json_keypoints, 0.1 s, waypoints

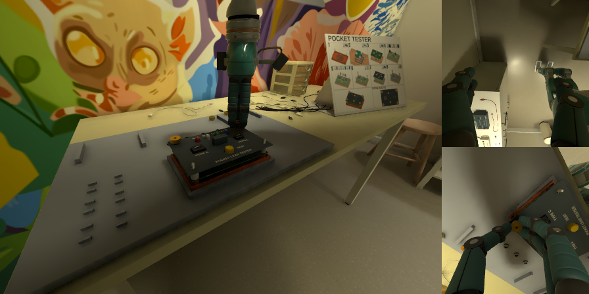R 444 -255 75, 0 -1 -100, -79 62 -1, 10, tips 0 -14 145, 12 13 146, -12 12 147. L 338 506 386, 0 0 -100, 0 -100 0, 126, tips 0 75 145, 12 -74 147, -12 -74 147. Base. Head -31 31. Camera 174 -47 205, 73 -44 -51, -52 -86 0
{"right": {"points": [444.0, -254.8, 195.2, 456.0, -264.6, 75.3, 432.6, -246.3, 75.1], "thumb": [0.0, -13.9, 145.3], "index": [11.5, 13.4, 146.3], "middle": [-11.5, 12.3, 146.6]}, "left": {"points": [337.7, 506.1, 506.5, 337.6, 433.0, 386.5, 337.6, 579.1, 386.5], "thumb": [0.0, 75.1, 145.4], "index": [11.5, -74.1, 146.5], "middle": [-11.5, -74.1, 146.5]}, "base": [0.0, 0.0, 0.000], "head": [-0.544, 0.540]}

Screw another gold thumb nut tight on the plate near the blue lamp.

{"right": {"points": [444.1, -255.0, 194.3, 450.1, -263.8, 74.4, 438.4, -247.6, 74.2], "thumb": [0.0, -4.0, 141.4], "index": [11.5, 5.2, 143.4], "middle": [-11.5, 6.0, 144.4]}, "left": {"points": [337.6, 506.2, 506.3, 337.7, 433.1, 386.3, 337.7, 579.2, 386.3]}, "base": [0.0, 0.3, 0.000], "head": [-0.542, 0.540]}
